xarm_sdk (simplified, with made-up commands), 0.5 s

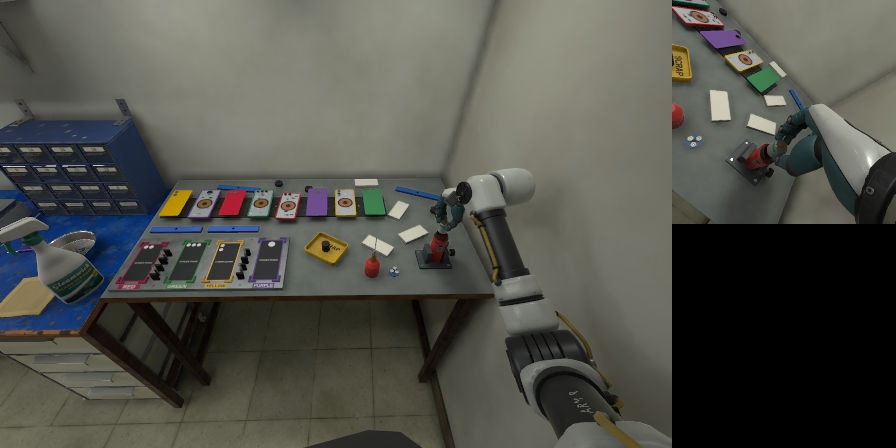R 569 -434 157, 4 1 -100, 100 2 5, 16, tips 15 30 124, 24 61 125, 6 62 126, -10 43 56, -22 42 51. Base. Head -13 42. Camera 83 -25 682, 71 -16 -69, -22 -98 0
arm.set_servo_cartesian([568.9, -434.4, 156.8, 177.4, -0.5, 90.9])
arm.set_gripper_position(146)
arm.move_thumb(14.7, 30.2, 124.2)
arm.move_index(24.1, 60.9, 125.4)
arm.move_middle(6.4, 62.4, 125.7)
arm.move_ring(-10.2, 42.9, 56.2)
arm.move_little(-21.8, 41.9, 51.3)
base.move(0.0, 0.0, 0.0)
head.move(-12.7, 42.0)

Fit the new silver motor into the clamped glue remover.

arm.set_servo_cartesian([568.1, -436.7, 152.5, 177.6, -0.1, 90.2])
arm.set_gripper_position(16)
arm.move_thumb(17.7, 47.2, 119.2)
arm.move_index(22.6, 53.3, 123.0)
arm.move_middle(6.0, 53.4, 122.3)
arm.move_ring(-10.5, 42.3, 55.6)
arm.move_little(-21.4, 41.9, 51.4)
